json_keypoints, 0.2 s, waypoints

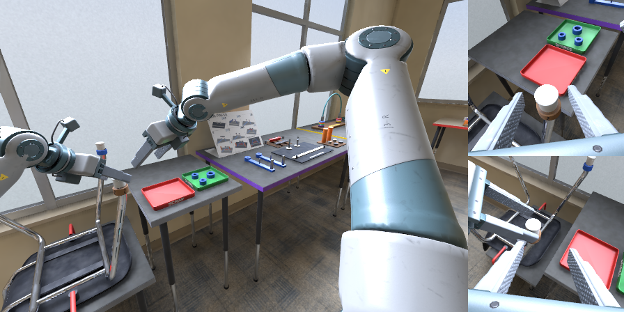R 678 -272 265, 71 23 -66, 31 -95 0, 70. L 768 -198 198, 42 -65 -63, -84 -55 0, 70. Base. Camera 121 -68 478, 66 -66 -36, -71 -71 0
{"right": {"points": [592.2, -299.4, 344.7, 664.1, -228.9, 265.4, 691.8, -314.4, 265.5]}, "left": {"points": [717.0, -119.5, 273.6, 730.3, -222.4, 198.4, 805.6, -173.0, 198.0]}, "base": [0.0, 0.0, 0.000]}

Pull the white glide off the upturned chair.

{"right": {"points": [591.9, -299.0, 344.4, 663.8, -228.5, 265.2, 691.6, -314.0, 265.3]}, "left": {"points": [725.3, -135.4, 259.9, 739.2, -238.4, 184.9, 814.4, -188.8, 184.7]}, "base": [-0.1, -0.2, 0.000]}
